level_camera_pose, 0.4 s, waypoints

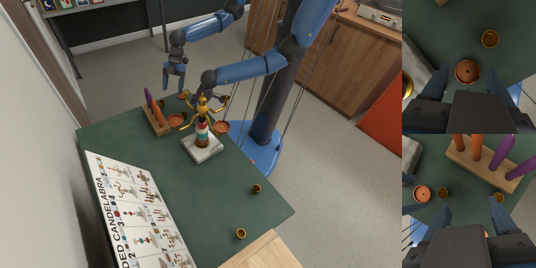R -134 648 814, -15 90 -42, -94 0 34, 68. L -20 725 713, -26 97 4, 16 0 99, 68. Base. Camera 1519, 0 77 64, 100 0 0
R466662454485590458406500534068 L495681428474597504516500599068 B500500500

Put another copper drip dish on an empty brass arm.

R474681477484588456406500533068 L495682428474597504516500599068
